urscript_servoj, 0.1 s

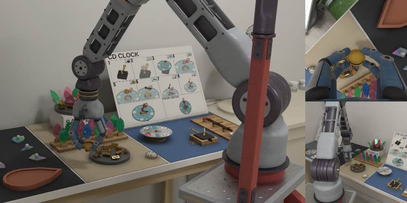R joints -9 39 109 1 32 -24, 782 88 896, 0 1 -100, 85 53 0, 26, tips 19 -21 146, 18 21 146, -18 23 146, -18 -22 147. Torso joints 459. Base. Camera -248 1167 1516, 56 -77 -30, -80 -60 4
servoj([-0.1623, 0.6770, 1.9020, 0.0147, 0.5628, -0.4135])
rq_move(203)
set_thumb([0.019, -0.021, 0.146])
set_index([0.018, 0.021, 0.146])
set_middle([-0.018, 0.023, 0.146])
set_ring([-0.018, -0.022, 0.147])
set_torso([0.459])
set_base([0.000, 0.000, 0.0000])

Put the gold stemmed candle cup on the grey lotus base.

servoj([-0.0730, 0.6351, 1.9286, 0.0035, 0.5858, -0.4933])
rq_move(233)
set_thumb([0.019, -0.011, 0.143])
set_index([0.018, 0.008, 0.142])
set_middle([-0.018, 0.007, 0.141])
set_ring([-0.018, -0.007, 0.141])
